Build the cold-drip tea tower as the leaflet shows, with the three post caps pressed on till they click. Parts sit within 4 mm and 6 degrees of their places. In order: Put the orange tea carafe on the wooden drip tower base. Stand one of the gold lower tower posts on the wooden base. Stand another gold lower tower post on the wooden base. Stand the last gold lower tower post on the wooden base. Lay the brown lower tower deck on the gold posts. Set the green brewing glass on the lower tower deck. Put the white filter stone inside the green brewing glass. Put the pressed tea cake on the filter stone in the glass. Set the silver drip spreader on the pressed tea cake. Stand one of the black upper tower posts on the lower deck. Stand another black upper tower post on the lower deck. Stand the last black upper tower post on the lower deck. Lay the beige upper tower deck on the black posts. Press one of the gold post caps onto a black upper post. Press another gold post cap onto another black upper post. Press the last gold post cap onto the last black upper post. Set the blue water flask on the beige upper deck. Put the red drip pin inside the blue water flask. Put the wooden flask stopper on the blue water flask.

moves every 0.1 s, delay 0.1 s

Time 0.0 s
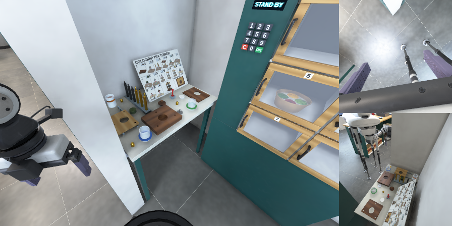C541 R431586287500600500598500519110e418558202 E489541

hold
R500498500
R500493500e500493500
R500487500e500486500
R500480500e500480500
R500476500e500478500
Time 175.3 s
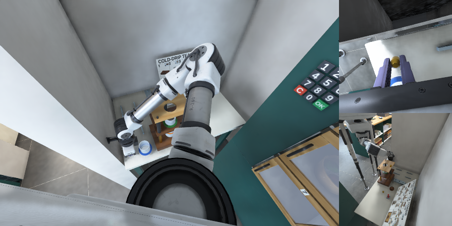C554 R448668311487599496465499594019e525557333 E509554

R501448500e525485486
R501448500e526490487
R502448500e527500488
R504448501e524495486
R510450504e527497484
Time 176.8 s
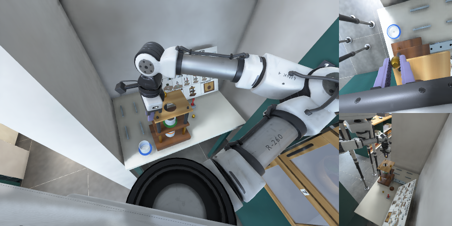C554 R482605323487599496465499594019e574551294 E509554

R545479518e516506472
R545480518e512497471
R544484518e509494473
R540494516e508502480
R535506514e508511486
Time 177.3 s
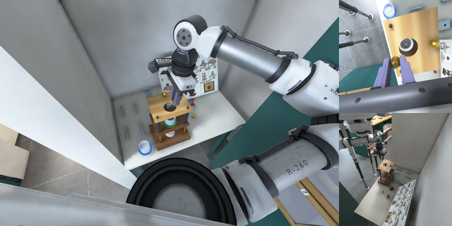C554 R506594332487599496465499594019e582551278 E509554

R525520511e507515491
R516528507e506516494
R508527503e504512496
R503519501e502510499
R500510500e501505500
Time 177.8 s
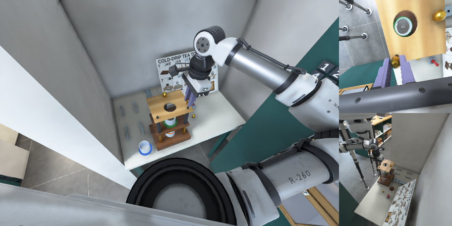C554 R519604336487599495465500594019e585558273 E509554

hold
R500500500
hold
hold
R500503501
R500506501
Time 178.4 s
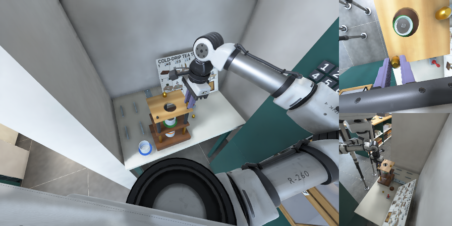C554 R519606336487599496465500594019e586560273 E509554

R500506501
R500505500
R500506500
R500507500
R500506500
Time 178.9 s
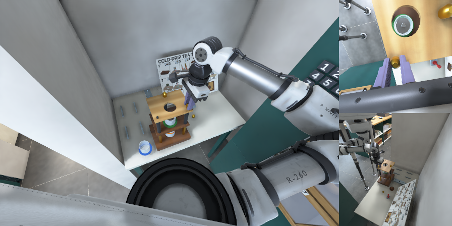C554 R519610337487599496465500594019e586562273 E509554

R500504500
hold
hold
R500502500
R500502500
R500503500
R500504500
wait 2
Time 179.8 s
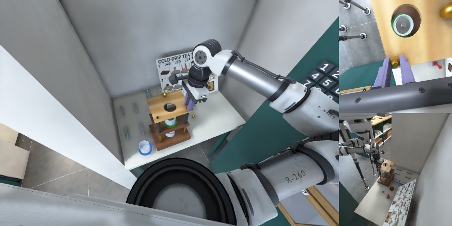C554 R519611337487599496465499594019e586563274 E509554

R500502500
R500500500
R500499500
R500497500
hold
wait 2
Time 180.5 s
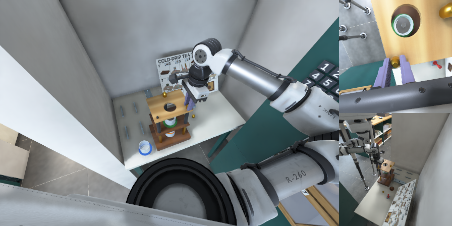C554 R519610337488599496465500594019e586562273 E509554

R500502500
R499505500
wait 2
R500501500
R500500500499500501514
hold
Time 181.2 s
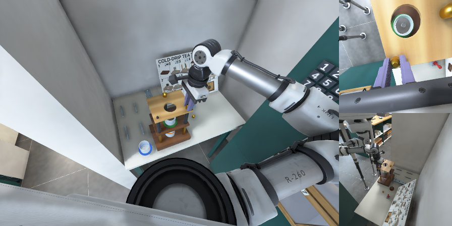C554 R519611337488599496465500594019e586563274 E509554

R500500500500500500500
hold
hold
hold
hold
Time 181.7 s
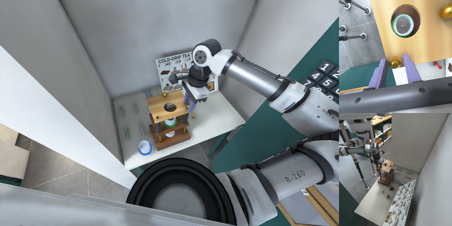C554 R519611337487599495465500594033e586563274 E509554

hold
R500497500e500494498
R500495500e499493499
R500491499
R500488499
R500484500
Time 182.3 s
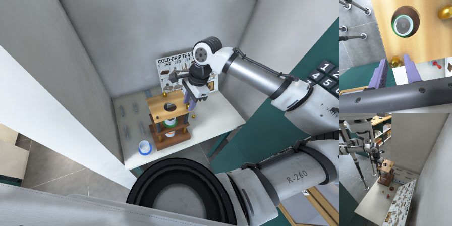C554 R519609337487599495465500594033e586561273 E509554

R501482501500500500509
R504486506
R507495513
R512509523500502499500e498503509
R516521530500504498500e497505512
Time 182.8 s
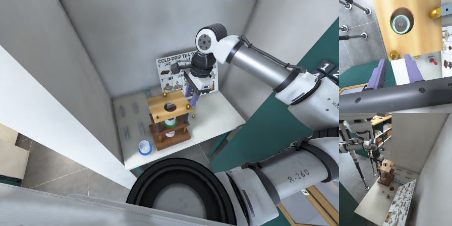C554 R520602339487599496465500594042e585559275 E509554

R520527535501506498500e496507514
R521529538502507498500
R521532537502508497500
R519535536501508496500
R517539532501508496500e494513517
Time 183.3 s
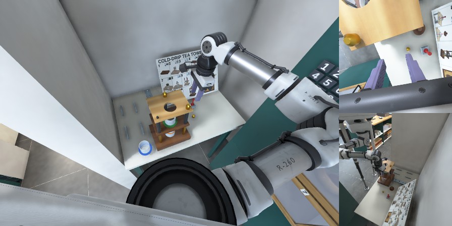C554 R531616357491600498476500597042e583564282 E509554

R515543526501508497500e495516514
R511547519501508497500e496519511
R508551513502508497500e497521508
R504552508502508496500
R502552503501508496500
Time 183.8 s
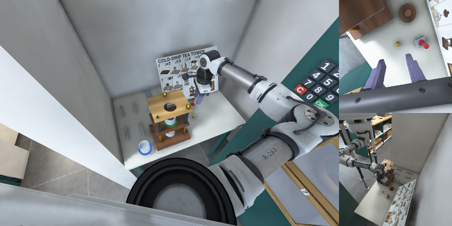C554 R539638369496600499490500599042e581572290 E509554

R501550501500506497500
R501546500500504498500e497520503
R501533500501502499500
R500520499
R500510499
